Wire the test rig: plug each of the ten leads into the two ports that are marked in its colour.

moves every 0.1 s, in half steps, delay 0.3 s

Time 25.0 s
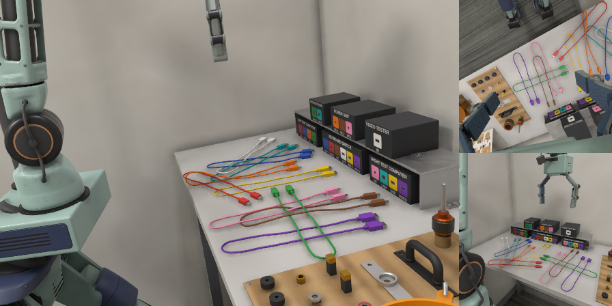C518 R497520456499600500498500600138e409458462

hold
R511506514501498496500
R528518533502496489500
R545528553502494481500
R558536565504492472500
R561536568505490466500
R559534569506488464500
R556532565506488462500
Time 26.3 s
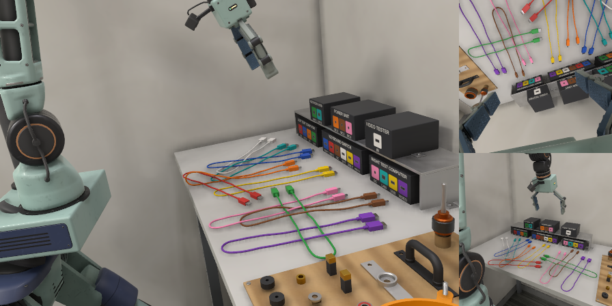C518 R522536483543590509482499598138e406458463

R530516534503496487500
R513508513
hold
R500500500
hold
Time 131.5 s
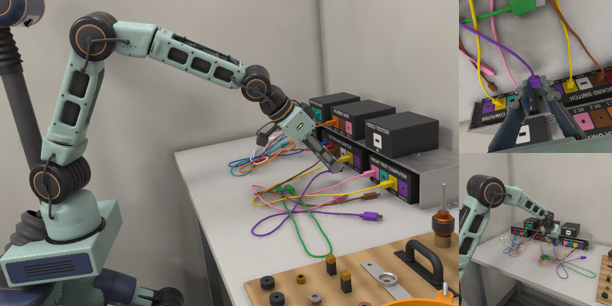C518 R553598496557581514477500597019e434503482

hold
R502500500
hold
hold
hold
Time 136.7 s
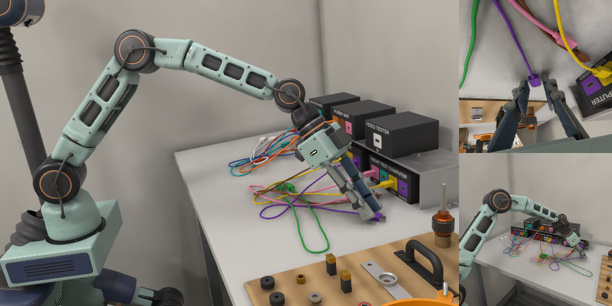C518 R561605445544581462564501577028e451515495

hold
hold
hold
hold
R500498500500498500500
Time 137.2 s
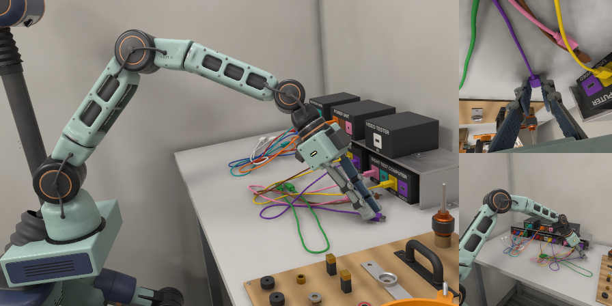C518 R561605445544581462564501577019e451515495

R500488500500488500500
R500478502500478500500
R503474503500468500500
R503480505500464500500
R503484505502462500500
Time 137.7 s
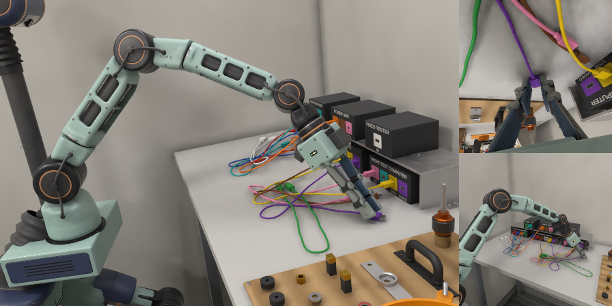C518 R561602445548581466557501582019e449513492

R504488509502462500500
R507492511500462500500
R507496515500462500500
R507498515500462500500
R507500515502462500500
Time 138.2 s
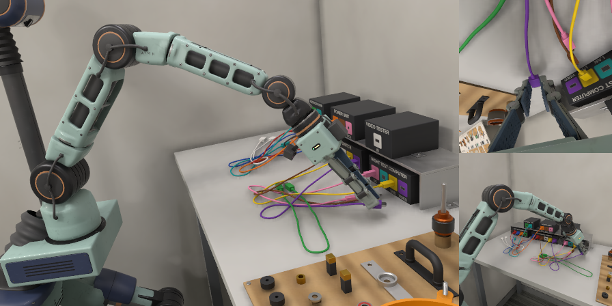C518 R562599448556581485525501597019e443510478

R507502515502462500500
R508504517500464500500
R511504520500466500500
R511504522500470500500
R507502513500482500500
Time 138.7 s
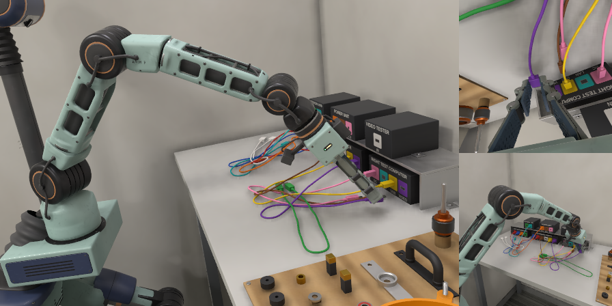C518 R564598451558581504494500600019e442513463

hold
hold
hold
hold
R526500506
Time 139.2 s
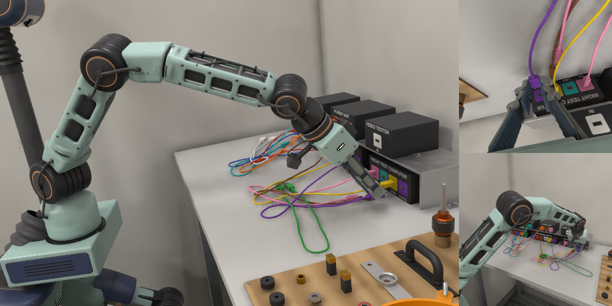C518 R566599455557581514477500597019e443516459

R548500514
R548502514500500500500
R533498509
R526498504
R526500504
R524502507
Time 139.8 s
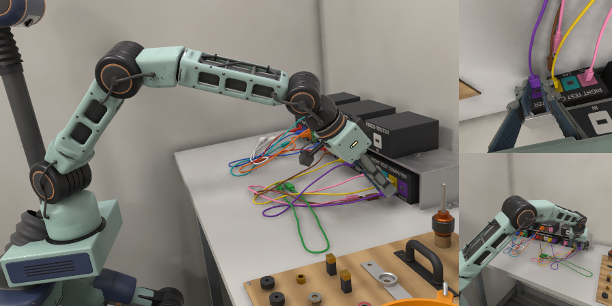C518 R574599457556582514477500597019e451522461

R530502507
R524502507
hold
R519502504
hold
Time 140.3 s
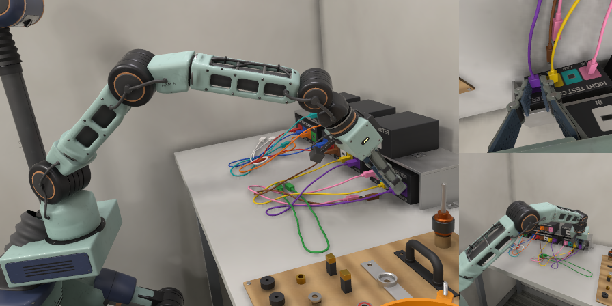C518 R578599458555583513477500597019e455526462

R517502504
R509502502
R500500500501500496510
R500500500501500496506
R500500500
hold
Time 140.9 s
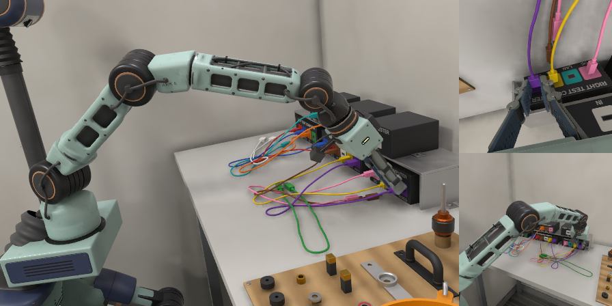C518 R578599458556582514477500597019e454525462

R496496499
R487476497
R472452494500498500500
R454438494500490500500
R441444501500482500500
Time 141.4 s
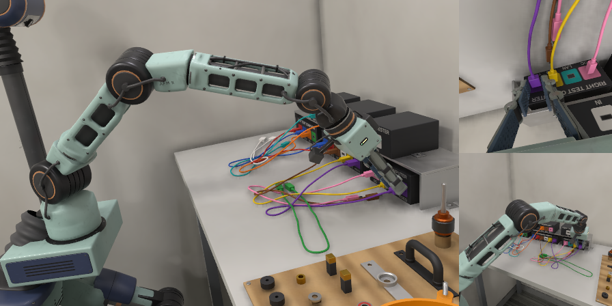C518 R576595457557581514477500597025e452523461

R443464513500472500500
R451486527500464502482
R460504534500460502500
R465506535500460500500
R468508532500460502500
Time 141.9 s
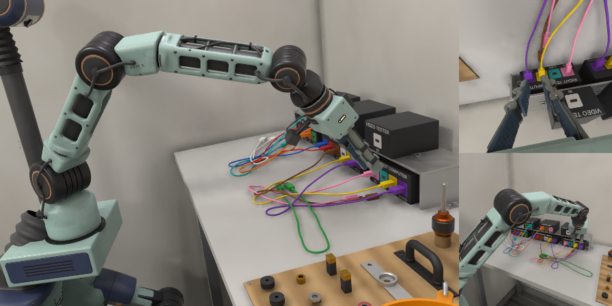C518 R563585460553581524458500591023e441514457

R472510531500462502500
R472512529500462502500
R472508529502462500500
R474508529502462500500
R474508529500462500500
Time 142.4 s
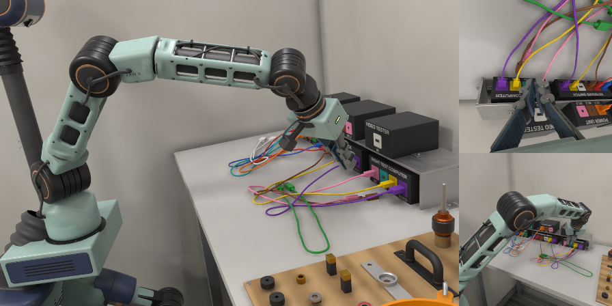C518 R555587469540581542428500570004e440517451

R474508529500460502500
R472508529500460502500
R474510529500462500500
R472508529500462500500
R472508529500462500500
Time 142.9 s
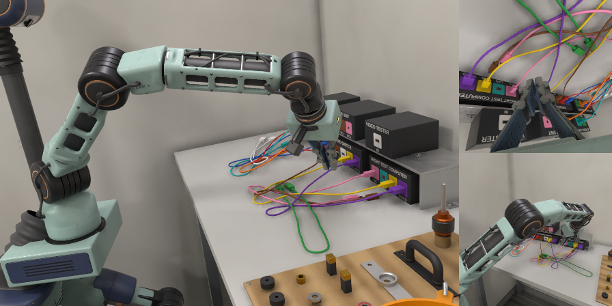C518 R547590477521581555407500536004e445523448

R470508529500462500500
R468508532500460500500
R468510532500460502500
R467510534500462502500e520522508
R463512537500464500500
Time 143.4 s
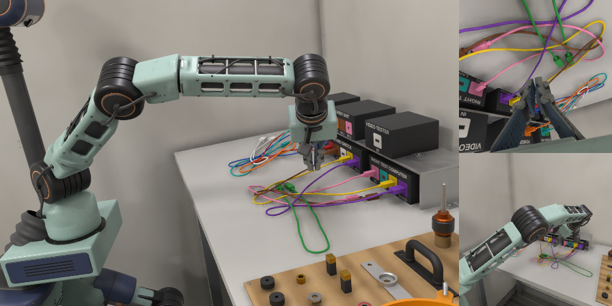C518 R539592485502581559400500504004e450529449

R460510540500466500500
R463510537500472500500
R476506522500482502500
hold
hold
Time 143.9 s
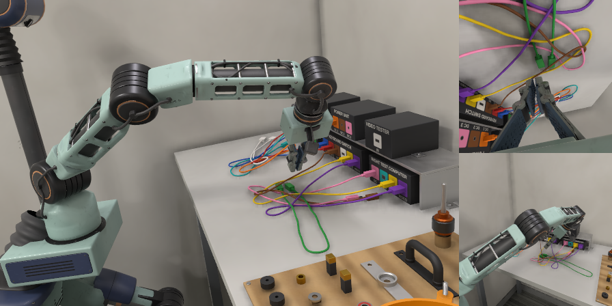C518 R530594495483581556404500472004e454531451

hold
R501510487500502500519
R502518471
R502524463
R500526465
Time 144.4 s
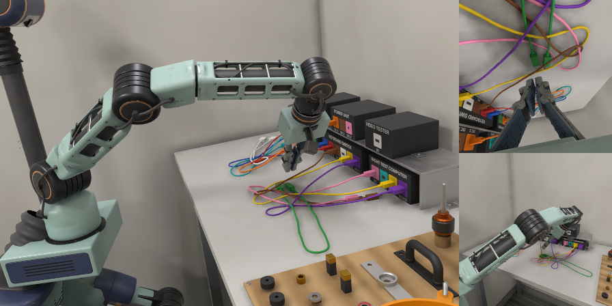C518 R529596493482581556405499470010e454532451

R498532480
R497536495
R496524509
R494508518
hold
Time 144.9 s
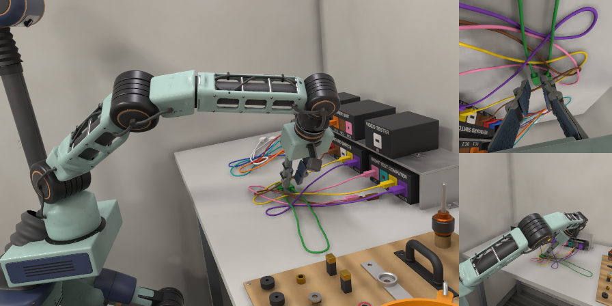C518 R528604488482581556405499470023e454535448

hold
hold
R498504502500500500477
hold
hold
hold
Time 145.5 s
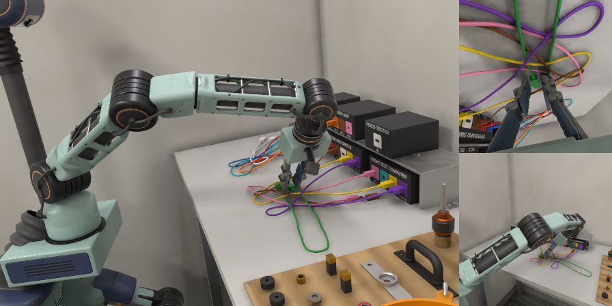C518 R528604490482581556405499470022e454534448

R500502502
hold
R502498500
R510478490
R514454482500502498500
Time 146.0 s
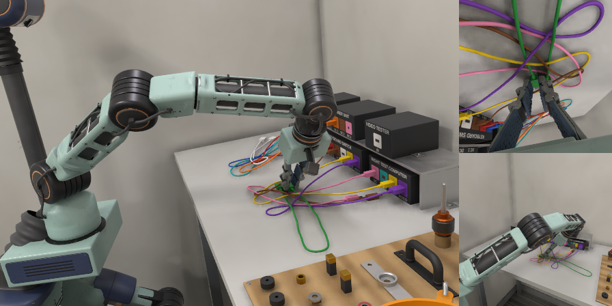C518 R527604490481581556405499470014e454534448

R511440504500514500500
R502436536500526500500
R498448556500534500500
R497464560500536500500
R497476558500538500500
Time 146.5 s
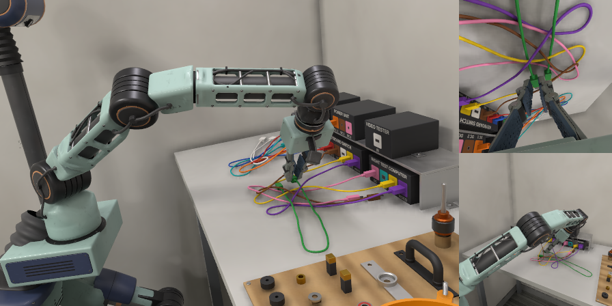C518 R530592492487581557402499480014e451529450

R496476554500538500500
R497476550502536500500
R499478549502536500500
R498480548500538500500
R496480548500538500500
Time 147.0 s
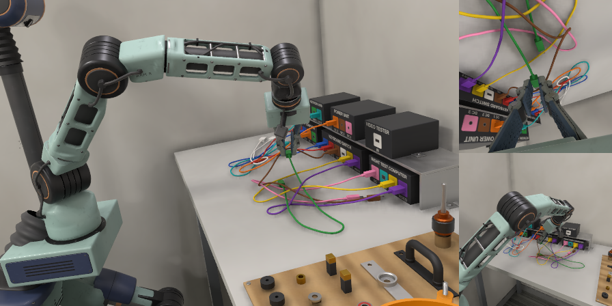C518 R529585507508581558401499514014e438513456

R496482548500536500500
R498486546500536500500
R498490546500536500500
R497492550500538498500
R497494550500538498500
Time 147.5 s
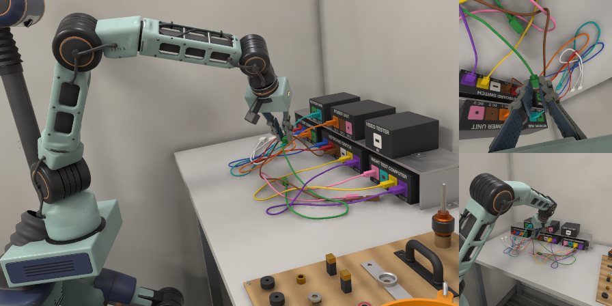C518 R529580519525581553410499544014e426502467

R497496550500536500500
R497498550500536500500
R496498554500538500500
R494496557500538500500
R495498559500536500500
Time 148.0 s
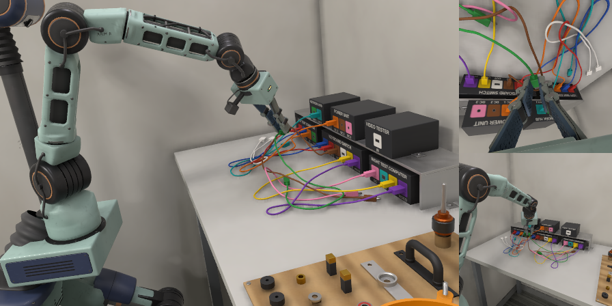C518 R529579532542581540431500573014e418496482

R496498562500536500500
R495498571502536500500
R493514577502534500500
R496534581500530500500
R511560567500518500500
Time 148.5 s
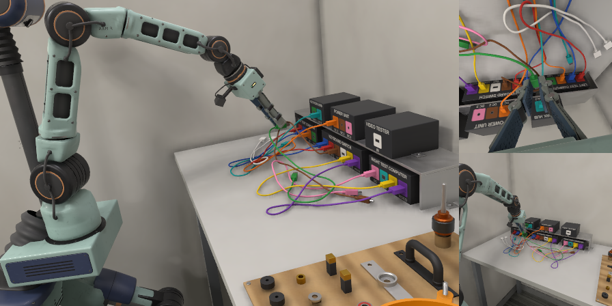C518 R528578548553582522460501592014e416495494

R527578547
R537578527
R538562516
R535536509
R526514506
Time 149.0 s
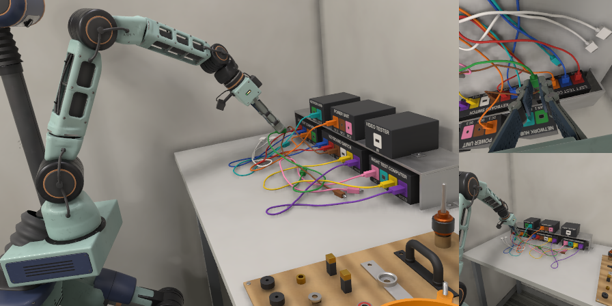C518 R531592564557581512477501597014e429502507

hold
hold
hold
hold
R528498504
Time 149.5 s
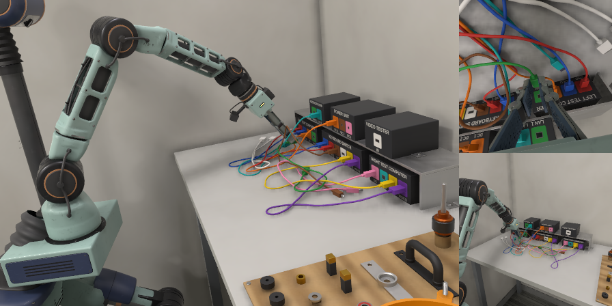C518 R538599566557581513477501597014e434505509

R550498511
R547500510
R533498509
R528498508502500498500e522516499
R528502508
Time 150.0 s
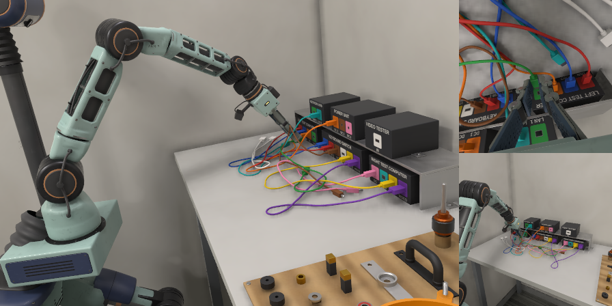C518 R545598568556582513477501597014e440509510

R530500506
R530500507
R526500506
hold
hold
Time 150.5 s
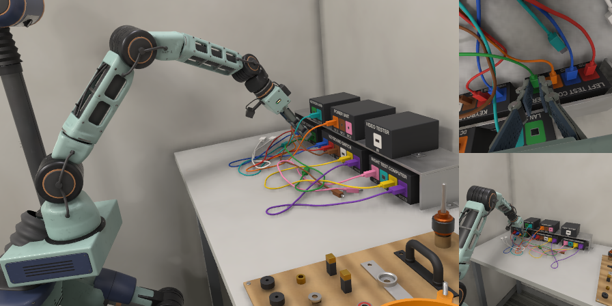C518 R551598569556582512477501597014e446514511

R509500502
R502500500501500496510
R500500498501500496506
hold
hold
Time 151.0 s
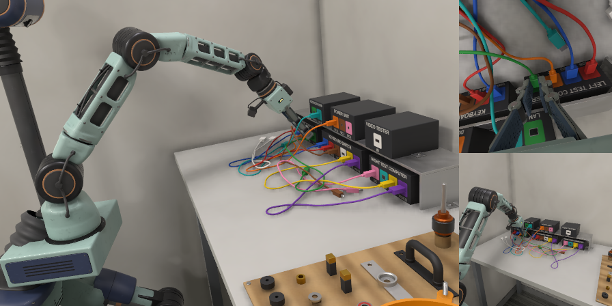C518 R551598569556582513477501597014e445514511

hold
hold
R498496500
R487476499
R472452494
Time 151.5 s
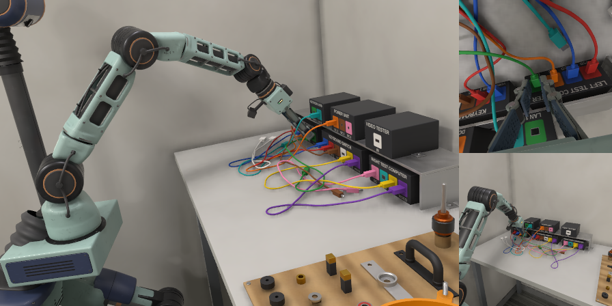C518 R552598569557581513477501597020e445513511

R454432488500496500500
R446426477500492500490
R455430455500484500500
R472442432500474502500
R489462414500466502500
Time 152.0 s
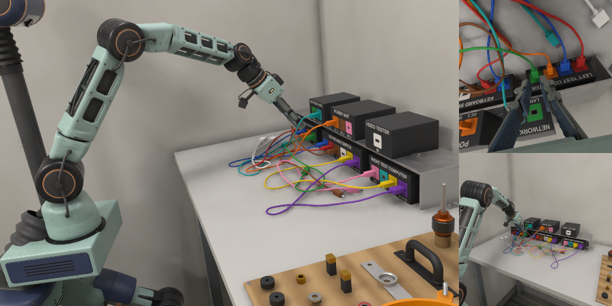C518 R543585566557581515474501597020e435505505

R498478410498464502500
R501496412498462502500
R500512418500462502500
R500526420500462500500
R499534424500462500500e522526415
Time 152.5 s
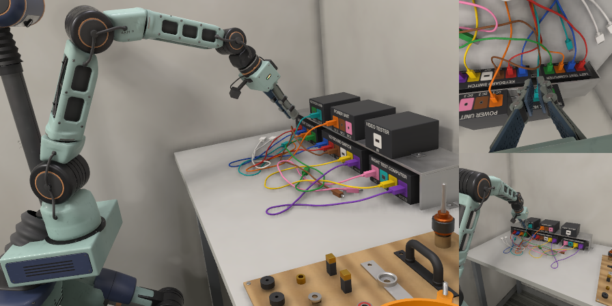C518 R538576543548581533444500583010e427499486

R497540425500464500500e527534412
R498540420500464500500
R499542414500464500500
R499544412500466500500
R499540422500474500500
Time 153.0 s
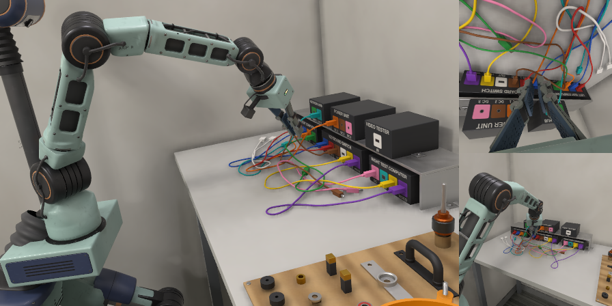C518 R537584524536581546421500562010e432506463

R500530445500484500500
R500516471498492500500
hold
hold
hold
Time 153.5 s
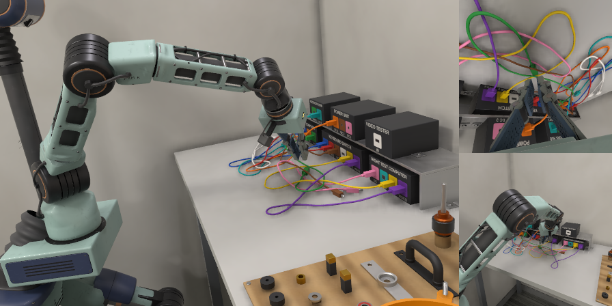C518 R537593507526581553410500544010e436516449

R509504514
R519510529500498500500
R524522535
R524530532500498500500
R515532521
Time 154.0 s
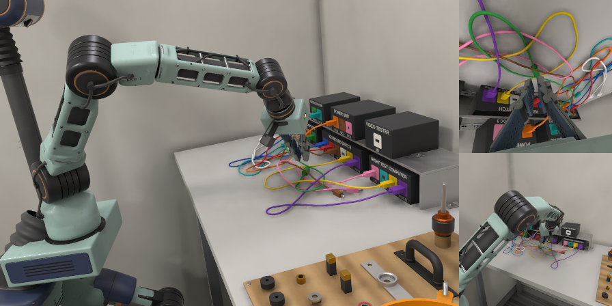C518 R540595511525581553410500543010e439517450

R505526505
R490516492500500500500
R481508490500500500514
R484500493
hold
